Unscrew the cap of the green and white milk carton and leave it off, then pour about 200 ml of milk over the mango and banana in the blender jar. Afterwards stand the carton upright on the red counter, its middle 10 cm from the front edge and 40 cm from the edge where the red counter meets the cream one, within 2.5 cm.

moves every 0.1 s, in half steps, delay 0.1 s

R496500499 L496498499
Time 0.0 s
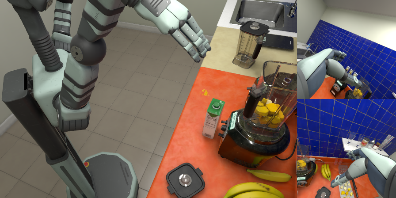C548 R514562342543588522556494417081t513490603i518589604m503590605r489590602e455583368 L473569465566500425427521435081t513510603i518411604m503411605r489410602e388610528

hold
Li501500500r500509501
Lm501500500r500536496
L499500498i502500500m502500500r502554473
Lr502545457
Lr502522461
hold
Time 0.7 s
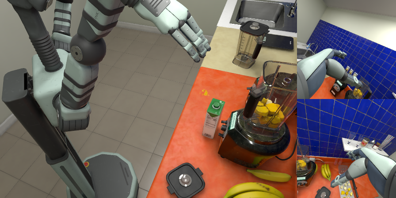C548 R514562342543588522556494417081t513490603i518589604m503590605r489590602e455583368 L473569465566500425427521435081t513510603i519411604m505411605r491463579e388610528

hold
R499500498 Li500501501r500499496
R504506501501498502500 L499502498502502501500t500497501i500506501m500504500
R511514505505496505500 L501508496506502500500t500493501i500510501m500507500
R523528508508494508500e506502502 L507516496514504502500t500490501i500511500m500510500
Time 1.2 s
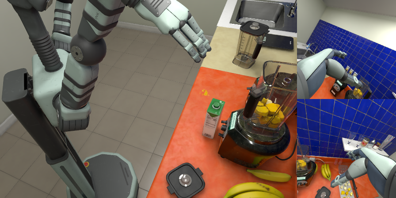C548 R514563342542588523556494418081t513490603i518589604m503590605r489590602e455583368 L473569465566501425426522436081t513510603i520413605m505411605r491466557e388610528

R536544512510490511500e506502502 L512524493520508503500t500489500m500511500
R547562518513486514500e515508500 L517532492524512502500t500489500i500506499m500511500
R554574524516484519500 L519538491531514502500t500489500m500511500
R557582527516484519500e533518494 L521542491532516502500t500494500i500505500m500505500
R556588529516484519500 L523546492532516502500t500495500i500505500m500505500
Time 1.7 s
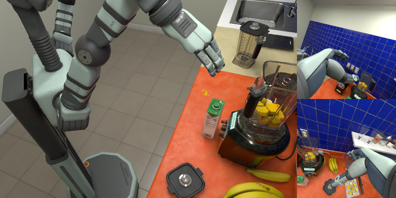C548 R525577347528589536565510424081t513490603i518589604m503590605r489590602e459585368 L477577464559517421421532448055t513494604i520427605m505427605r491466556e389613530

R550590530516482517500 L521548491533516500500t500497500i500502500m500502500r500500499
R542586528517484515500e535524486 L519546491533516500500t501484498i500507499m500508498r500500498
R535578526515486512500e525518482 L517542492529516501500t500499500i500502500m500501500r501500500
R527572524514488510500e510508470 L515538491527514501500t500489499i500507500m500506499r500500499
R523570525513488507500e497502450 L512536493525512500500t499506501i500498501m500497501r500500501
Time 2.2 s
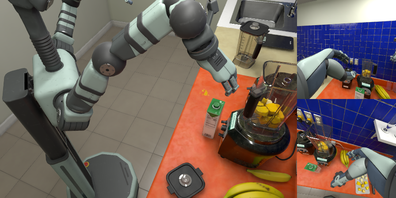C548 R539601356507585552572532438081t513490603i518589604m503590605r489590602e468590364 L483591462547542422414543472036t513483604i520434605m505435604r491466555e393616531

R518570525513488505500e493506432 L512536493523514498500i500498500
R516568527513488505500e497516425 L514538493523514498500
R517576531514488504500e500526415 L518542494527514501500
R516588535516488502500 L520548495529516499500
R507598537518486501500 L522554493532518498500
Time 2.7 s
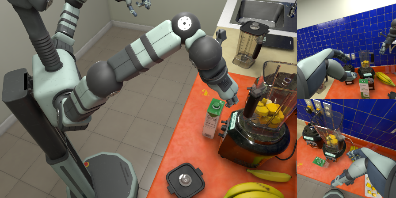C548 R545621364495578562576544451081t513490603i518589604m503590605r489590602e466593345 L487603460537560429412548495043t512488605i520432605m505432605r492466556e398617531

R501600537519486499500 L520556493533520498500
R494600538520490495500 L518554494532520498500
R488598538522492493500 L518554496532520498500
R484600539523492492500 L518556496532520498500
R485600540521492489500 L518556496532520498500
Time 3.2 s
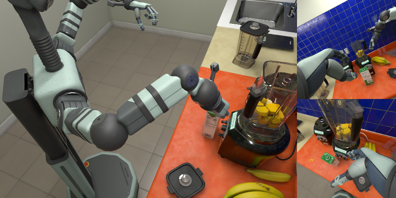C548 R545648375489566575581549469081t513490603i518589604m503590605r489590602e468614320 L494619459526579445415546526044t512488605i520432605m505432605r492466556e404616529

R492600539522494487500 L519556499532520498500
R496600538525498484500 L519556499530520497500e536496482
R496604538525502482500 L517556498530520497500e538496481
R497602534525506477500 L517554498530520497500
R497600528525508476500 L514548502527518499500
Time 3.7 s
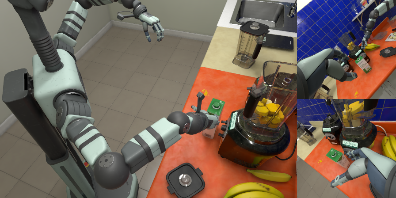C548 R544676386494549587589543482081t513490603i518589604m503590605r489590602e467636308 L499635459519592466424536554044t512488605i520432605m505432605r492466556e413614524

R495596519525512476500 L510540501523514498500
R495588513522516473500 L506528502517510498500
R492578506520518472500 L502518501509508498500
R493568504520518472500 L499510502504504499500
R498558501518520472500
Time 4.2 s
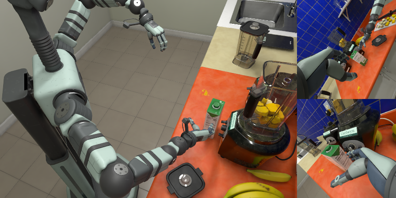C548 R544701391514527595595525479081t513490603i518589604m503590605r489590602e469648308 L503645459517597482432525569044t512488605i520432605m505432605r492466556e418612520

R505552497515522473500
R512546493515524473500
R515538491515522475500
R515528491511516480500
R512516493508512486500
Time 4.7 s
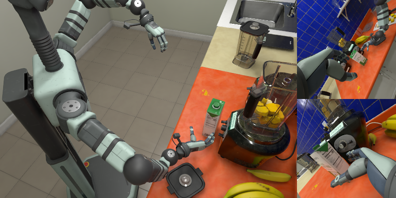C548 R548715390537507593592506462081t513490603i518589604m503590605r489590602e482663323 L503646459517597483432524569044t512488605i520432605m505432605r492466556e419612520

R507506496505508489500
R502502499502504494500
R500500500501502498500
hold
hold
